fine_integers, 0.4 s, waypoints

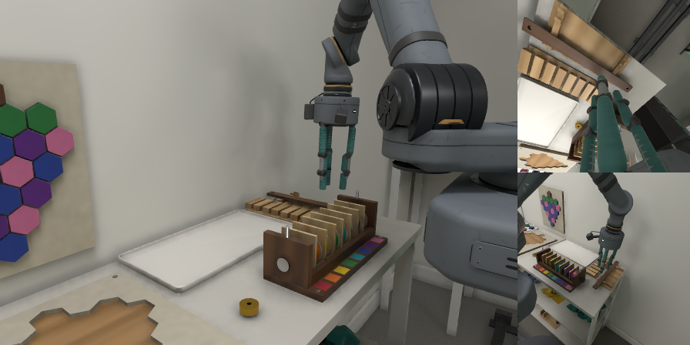R 442 -150 87, 0 4 -100, -23 -97 -4, 40. Base. Camera 53 609 308, 61 -76 -23, -78 -63 0
44232,-14958,8745,-30787,3568,24,3979,0,0,0

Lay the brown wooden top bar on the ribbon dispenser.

48626,-15658,7938,-28195,13732,-123,3980,-1,-2,0
